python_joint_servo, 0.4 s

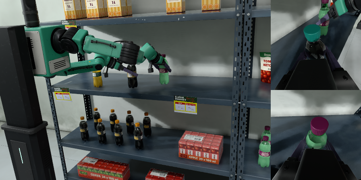R joints 29 74 -47 98 34 -37 54, 596 -441 964, 75 -14 -65, -19 -98 0, 56. L joints 41 -11 -71 71 9 -42 30, 519 -274 955, 54 -65 -53, -77 -63 0, 56. Torso joints 800. Camera -878 -943 1348, 86 41 -31, 41 -91 -8
right.servo_j([0.511, 1.293, -0.813, 1.704, 0.593, -0.653, 0.945])
right.gripper.move(0.056)
left.servo_j([0.719, -0.199, -1.231, 1.243, 0.163, -0.739, 0.529])
left.gripper.move(0.056)
torso.move(0.800)

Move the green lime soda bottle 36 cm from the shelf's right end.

right.servo_j([0.510, 1.297, -0.812, 1.709, 0.592, -0.654, 0.948])
right.gripper.move(0.052)
left.servo_j([0.713, -0.207, -1.235, 1.201, 0.162, -0.700, 0.524])
left.gripper.move(0.051)
